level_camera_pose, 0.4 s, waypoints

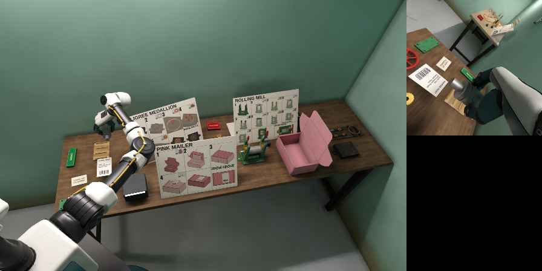R -465 1070 889, -7 100 7, -95 -4 -30, 34, tips 15 22 124, 24 71 125, 7 72 125, -10 42 56, -22 42 51. Base. Camera 1319, 3 77 63, 100 -3 0
R384767472493600507405496470034t500500500i500500500m500500500r500500500l500500500 B500500500

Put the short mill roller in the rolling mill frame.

R390759469486599505418491443020t502535487i497483495m498481493r499500500l501499501
